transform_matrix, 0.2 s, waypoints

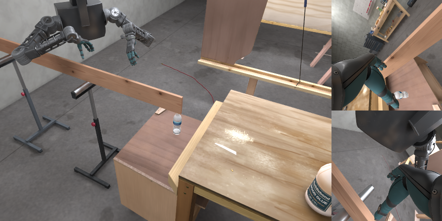R 279 -64 1208, 14 16 -98, -75 66 0, 96, tips 15 -12 123, 21 106 124, 4 106 125, -13 107 122. L 529 216 1207, 28 31 -91, -74 67 0, 96, tips 15 10 124, 21 -104 125, 4 -105 125, -13 -105 121. Base. Camera 2059 -387 2079, -68 38 -63, 48 88 2
right matrix: -0.647 -0.749 0.140 0.279 -0.731 0.662 0.165 -0.064 -0.217 0.004 -0.976 1.208; gripper: 0.096; thumb: 0.015 -0.012 0.123; index: 0.021 0.106 0.124; middle: 0.004 0.106 0.125; ring: -0.013 0.107 0.122
left matrix: -0.604 -0.744 0.284 0.529 -0.675 0.668 0.314 0.216 -0.423 -0.002 -0.906 1.207; gripper: 0.096; thumb: 0.015 0.010 0.124; index: 0.021 -0.104 0.125; middle: 0.004 -0.105 0.125; ring: -0.013 -0.105 0.121
base: 0.000 0.000 0.000

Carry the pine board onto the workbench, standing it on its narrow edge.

right matrix: -0.647 -0.750 0.140 0.279 -0.731 0.662 0.165 -0.065 -0.216 0.004 -0.976 1.208
left matrix: -0.604 -0.744 0.285 0.529 -0.675 0.668 0.313 0.216 -0.423 -0.003 -0.906 1.207; thumb: 0.015 0.011 0.123; index: 0.021 -0.104 0.124
base: -0.054 -0.036 -0.037
